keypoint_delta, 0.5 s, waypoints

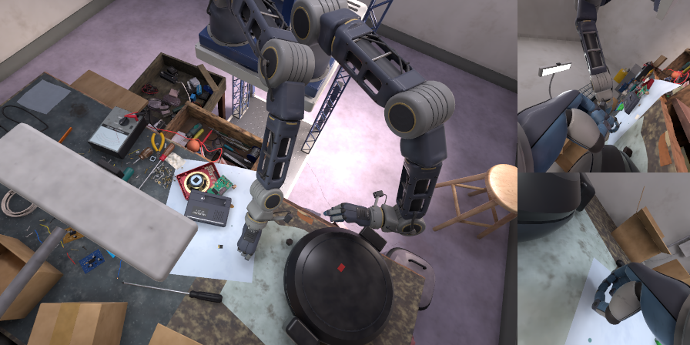R 49 838 132, -4 100 -8, -37 -9 -93, 0, tips 15 33 90, 16 45 92, 5 36 60, -8 34 53. L 276 742 223, -66 75 5, 74 67 -6, 0, tips 18 -37 67, 15 -39 104, 5 -37 62, -9 -34 56. Camera 1639, 8 90 43, 100 -9 0

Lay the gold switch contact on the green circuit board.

R500448500t501504497i500495498m500500496r500500497 L500500500t500500500i500499500m501500500r500501501
